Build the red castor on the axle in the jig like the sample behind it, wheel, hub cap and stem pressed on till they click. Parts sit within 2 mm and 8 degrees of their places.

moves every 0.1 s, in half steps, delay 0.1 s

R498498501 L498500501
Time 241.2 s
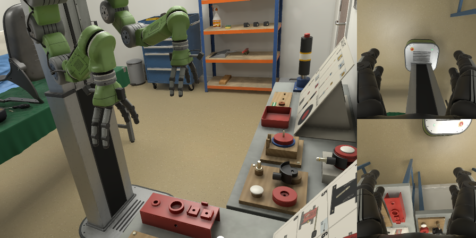C525 R444592436500600500545500589126t518426647i518574647m482574647r482426647e397555491 L496592517500600500455500411126t518574647i518426647m482426647r482574647e446546574

L499500516
L498498539
L498498553
L498498553e476504524
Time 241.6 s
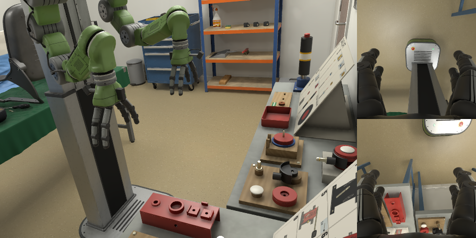C525 R444592436500600500545500589126t518426647i518574647m482574647r482426647e397555491 L496592522500600500455500411126t518574647i518426647m482426647r482574647e444546576

L497500538e485508514
L498500517e494504505
R500500500 Le500500500
L500500500
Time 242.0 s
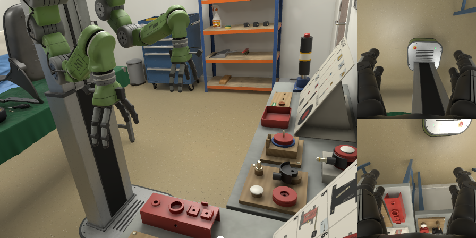C525 R444592436500600500545500589126t518426647i518574647m482574647r482426647e397556491 L496592529500600499455500411126t518574647i518426647m482426647r482574647e440547580

hold
B503500500
B511499501
B522497502
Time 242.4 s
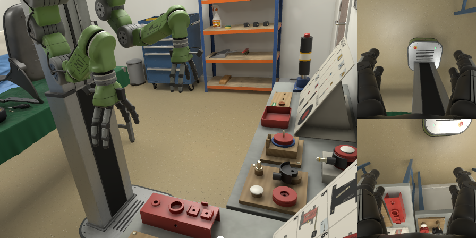C525 R444592436500600500545500589126t518426647i518574647m482574647r482426647e397556491 L496592529500600500455500411126t518574647i518426647m482426647r482574647e441547579

B532495503
B542494504
B549493504
B554493504
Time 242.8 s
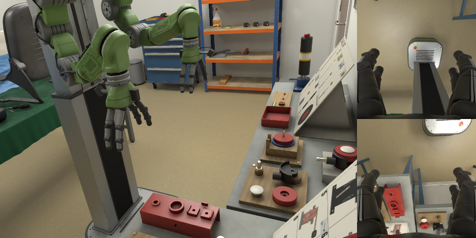C525 R457592428500600500544500590126t518426647i518574647m482574647r482426647e408556483 L508592521500600500456500410126t518574647i518426647m482426647r482574647e451547572

B557493505
B557493505
B555493505
B551493505
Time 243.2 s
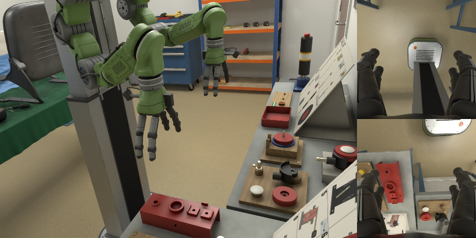C525 R480592415500600500543500590126t518426647i518574647m482574647r482426647e428556470 L529592509500600500457500410126t518574647i518426647m482426647r482574647e470547560

B545494504
B537495503
B527496502
B516498501
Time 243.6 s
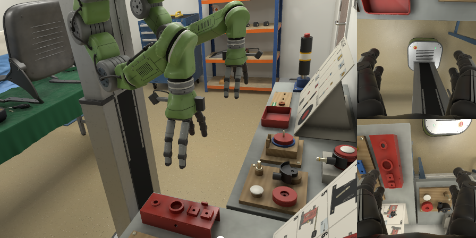C525 R497593405500600500542500591126t518426647i518574647m482574647r482426647e445556460 L545592499500600500458500409126t518574647i518426647m482426647r482574647e486547550

hold
hold
hold
hold
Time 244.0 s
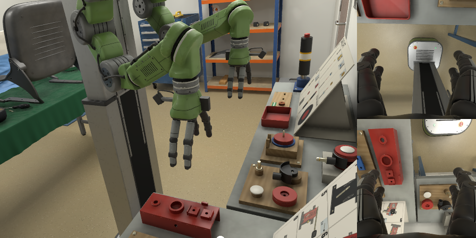C525 R498592405500600500542500591126t518426647i518574647m482574647r482426647e449556458 L546592499500600500458500409126t518574647i518426647m482426647r482574647e489547548

hold
hold
hold
hold
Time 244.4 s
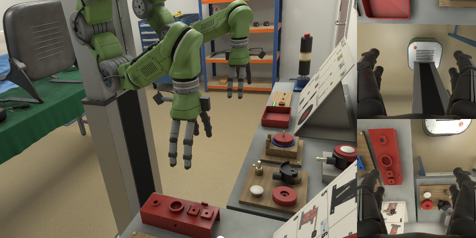C525 R498592404500600500542500591126t518426647i518574647m482574647r482426647e449556457 L547592499500600500458500409126t518574647i518426647m482426647r482574647e490547548

hold
R519504507500492500500t500501500i500499500m500499500r500501500
R546512509500484500500t500507500i500494500m500494500r500506500e517502483
R572518513500478500500t500512500i500488500m500488500r500512500e527498476
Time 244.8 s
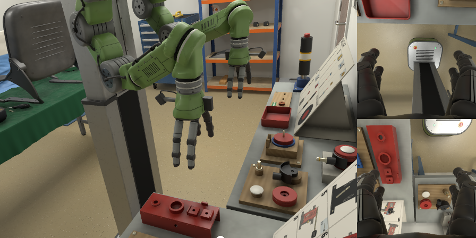C525 R501593405500600500538500592126t518427647i518573647m482573647r482427647e450556457 L546592499500600500458500409126t518574647i518426647m482426647r482574647e490547548

R586522515499472498500t500511500i500489500m500489500r500511500e536500474
R594524516499470498500t500508499i500490499m500490499r500510499
R594524518499468498500t500506500i500489500m500489500r500511500
R593524518501468497500t500505500i500489500m500489500r500511500
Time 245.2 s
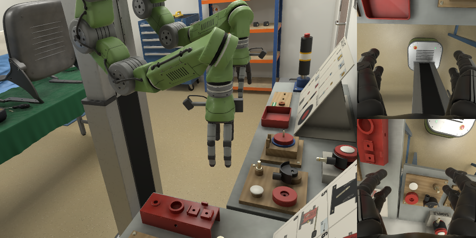C525 R520598407499600500519500598101t518441647i518558647m482558647r482442647e458556451 L547592499500600500458500409126t518574647i518426647m482426647r482574647e490547548

R593524518501468497500t500506500i500488500m500488500r500512500
R592524517499470498500t500507500i500489500m500489500r500511500
R592526517498470496500t500508500i500489500m500489500r500512500
R592528517500470496500t500508500i500495500m500495500r500505500
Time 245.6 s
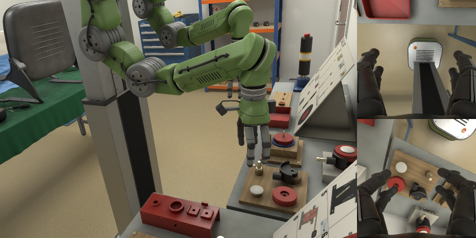C525 R539604411498600500497500600079t518449647i518544647m482544647r482456647e471557445 L547592499500600500458500409126t518574647i518426647m482426647r482574647e490547548

R592530517501470497500t500509500i500495500m500495500r500505500
R590530517501470497500t500509500
R585530517500470496500t500502500i500492499m500492499r500508499
R569526514498476496500t500514498i500475495m500475495r500524495
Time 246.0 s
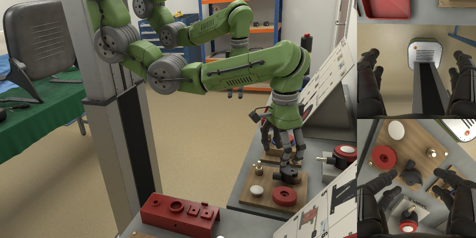C525 R559611414499600500475499597062t518460647i518538647m482538647r482462647e486555442 L547592499500600500458500409126t518574647i518426647m482426647r482574647e490547548

R549518510498484496500t500501500i500499500m500499500r500501500
R525508506500490496500t500501500i500508501m500508501r500492501
R505502502t500496501
R497500499499500498500t500499500
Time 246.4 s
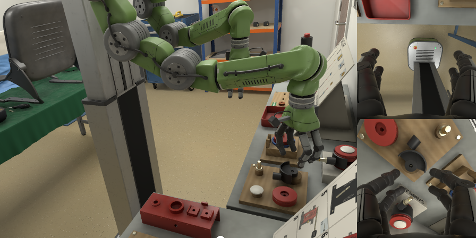C525 R569614416500600500464500593054t518464646i518533646m482533646r482466646e495552441 L547592499500600500458500409126t518574647i518426647m482426647r482574647e489547548

Ri500502500m500502500
hold
R498502501
R498518501
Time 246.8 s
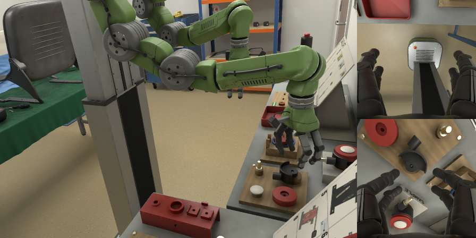C525 R568614415500600500464500593058t518463646i518537646m482537646r482463646e495553441 L547592499500600500458500409126t518574647i518426647m482426647r482574647e489547548

R497532499
R496538497
R497534499t500503500i500497500m500497500r500503500
R497522499t500508500i500492500m500492500r500508500
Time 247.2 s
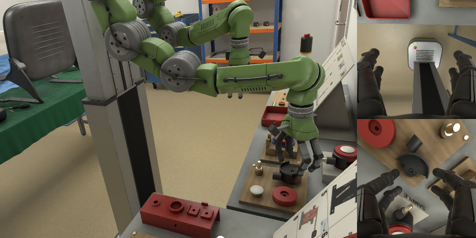C525 R568621415500600500464500593058t518463646i518537646m482537646r482463646e495554441 L547592499500600500458500409126t518574647i518426647m482426647r482574647e489547548

R498510501t500512500i500488500m500488500r500512500
Rt500512500i500488500m500488500r500512500
Rt500499500i500501500m500488500r500512500
Rt500508498i500488497m500491498r500508498
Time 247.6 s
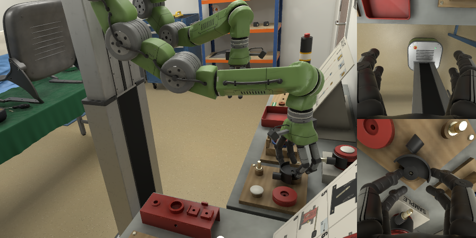C525 R568623415500600500465500593043t518471647i518530647m482524647r482475647e495555441 L547592499500600500458500409126t518574647i518426647m482426647r482574647e489547548

Rt500524491i500466487m500474488r500526488
Rt500537483i500450473m500461475r500540475
Rt500539480i500448469m500465475r500536475
Rt500542479i500445467m500472481r500528481
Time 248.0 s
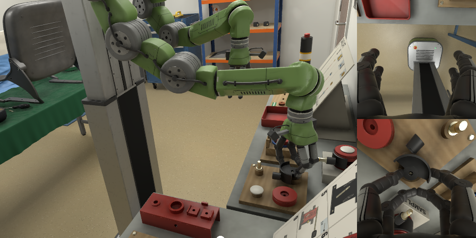C525 R568623415500600500464500593040t518473646i518529646m482505639r482495639e495555441 L547592499500600500458500409126t518574647i518426647m482426647r482574647e489547548

hold
Rt500540480
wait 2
R498474501
R497448504
R499428516
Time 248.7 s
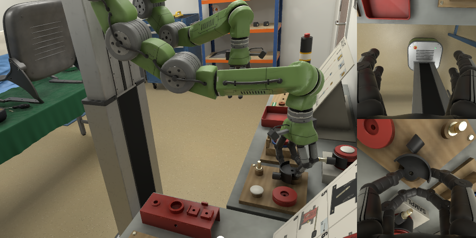C525 R568622415500600500464500593040t518473646i518529646m482505639r482495639e495554441 L547592499500600500458500409126t518574647i518426647m482426647r482574647e489547548

R503422534
R509434557
R513456580
R515478593
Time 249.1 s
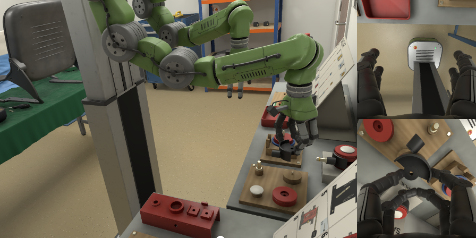C525 R569607422501600499465501594040t518473646i518529646m482505639r482495639e495552444 L547592499500600500458500409126t518574647i518426647m482426647r482574647e489547548

R514492595
R514502595
R512504592
R508506574
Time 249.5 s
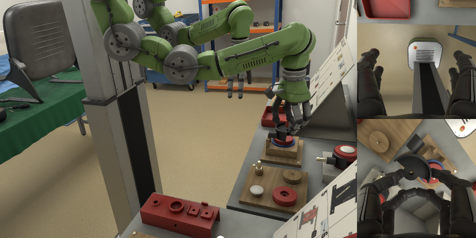C525 R573605442500600499465501594040t518473646i518529646m482505639r482495639e496552451 L547592499500600500458500409126t518574647i518426647m482426647r482574647e490547548

R507508552
R502506528
R500500509
hold
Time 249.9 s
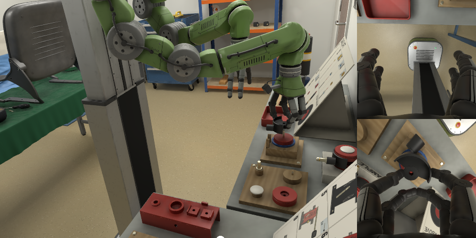C525 R575606453500600499465501593040t518473646i518529646m482505639r482495639e498552455 L547592499500600500458500409126t518574647i518426647m482426647r482574647e489547548

R497498499502500499500
hold
R498500501
R500512500502498504500
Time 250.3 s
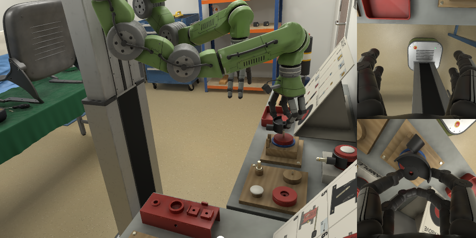C525 R575606453500600500465500594040t518473646i518529646m482505639r482495639e497552455 L547592499500600500458500409126t518574647i518426647m482426647r482574647e489547548

R499524498501496506500
R499528498500496504500
R498526501500498500500
R496526502
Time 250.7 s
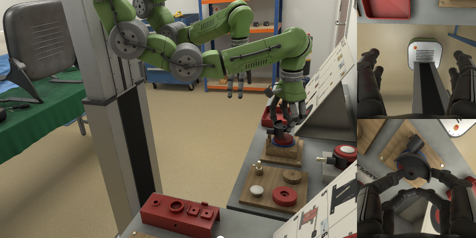C525 R575611453497600501463498593040t518473646i518529646m482505639r482495639e499552455 L547592499500600500458500409126t518574647i518426647m482426647r482574647e489547548

R496524500t500532487i500455479m500478487r500522487
R497514499t500511497i500483496m500492496r500508496
R497506499t500499500i500500501m500499500r500501500
Rt500499500i500501500m500501500r500499500
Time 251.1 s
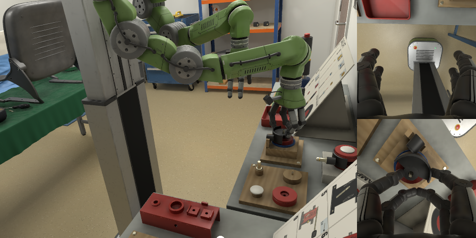C525 R575616453498600501462499593041t518473646i518529647m482505640r482495640e499553455 L547592499500600500458500409126t518574647i518426647m482426647r482574647e489547548

Rt500499500i500501500m500501500r500499500
Rt500499499i500501499m500501499r500499499
Rt500495500i500504499m500508501r500492501
Rt500488500i500511499m500524505r500477505
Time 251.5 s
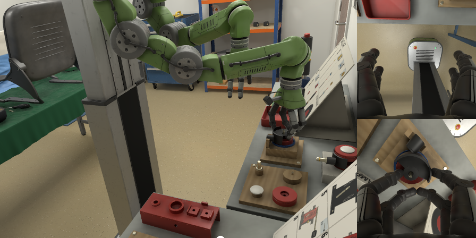C525 R575616453498600501462499593046t518470646i518532647m482507640r482492640e499553455 L547592499500600500458500409126t518574647i518426647m482426647r482574647e489547548

Rt500490501i500509500m500525506r500475506
Rt500496500i500504500m500520504r500480504
Rt500502500i500498500m500511502r500489502
Rm500506501r500494501
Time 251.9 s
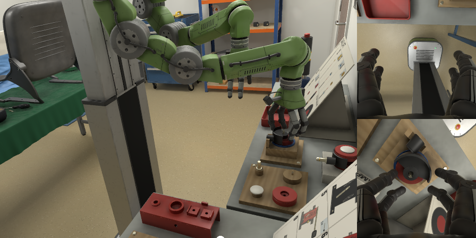C525 R575616453498600501462499593065t518460647i518541646m482532646r482468646e499554455 L547592499500600500458500409126t518574647i518426647m482426647r482574647e489547548

hold
hold
R497498499m500501500
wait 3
R498474501
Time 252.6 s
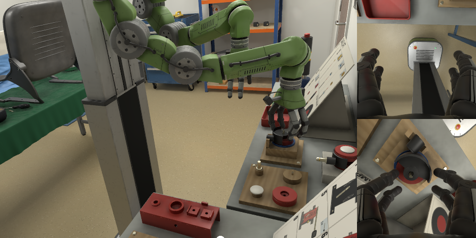C525 R575616453498600501462499593060t518462646i518538646m482538647r482463647e499554455 L547592499500600500458500409126t518574647i518426647m482426647r482574647e489547548

R496452497t500499500m500501500r500499500
R490456478
R481474456
R474486430500502500500
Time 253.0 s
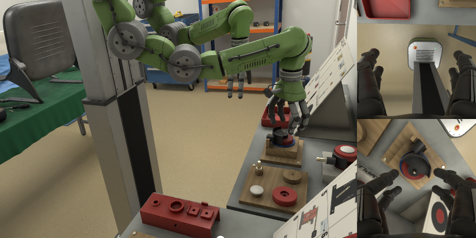C525 R573609451498600501462499593061t518461646i518538646m482538647r482462647e498552454 L547592499500600500458500409126t518574647i518426647m482426647r482574647e489547548

R468496413500504500500
R465506406500504500500
R464510404500504500500
R466512403497504499500
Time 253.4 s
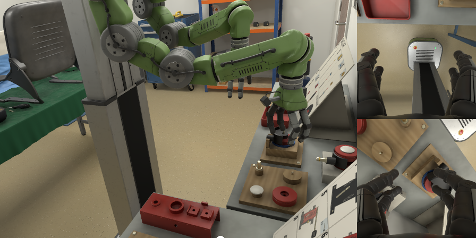C525 R567608432499600501465499594061t518461646i518538646m482538647r482462647e493554448 L547592499500600500458500409126t518574647i518426647m482426647r482574647e489547548

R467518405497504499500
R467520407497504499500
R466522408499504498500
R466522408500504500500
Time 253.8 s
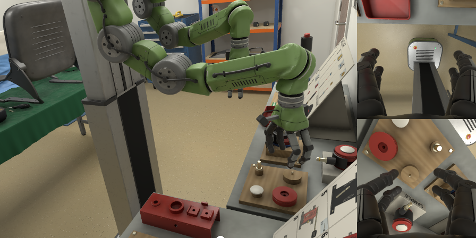C525 R560612412500600500468499595061t518461646i518538646m482538647r482462647e489555441 L547592499500600500458500409126t518574647i518426647m482426647r482574647e489547548

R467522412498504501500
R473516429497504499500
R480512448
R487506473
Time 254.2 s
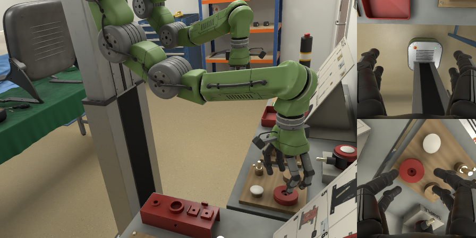C525 R554617395500600501470499595061t518461646i518538646m482538647r482462647e488555434 L547592499500600500458500409126t518574647i518426647m482426647r482574647e489547548

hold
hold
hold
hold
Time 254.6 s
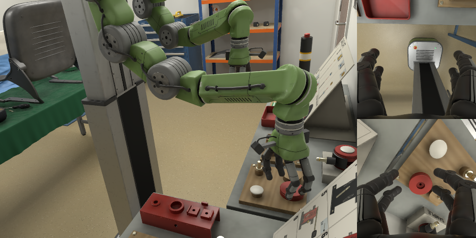C525 R553617392500600500470500595061t518461646i518538646m482538647r482462647e487555433 L547592499500600500458500409126t518574647i518426647m482426647r482574647e489547548

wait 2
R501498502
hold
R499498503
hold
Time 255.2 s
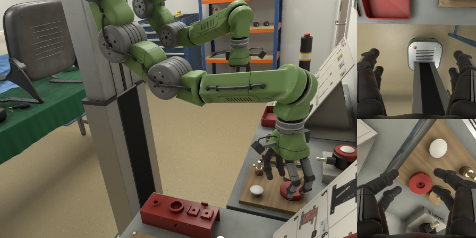C525 R553617393500600500470500595061t518461646i518538646m482538647r482462647e488555433 L547592499500600500458500409126t518574647i518426647m482426647r482574647e489547548

hold
R504498505500488500500
R509498509500474500500
R512498512500466500500
R514498511499464498500
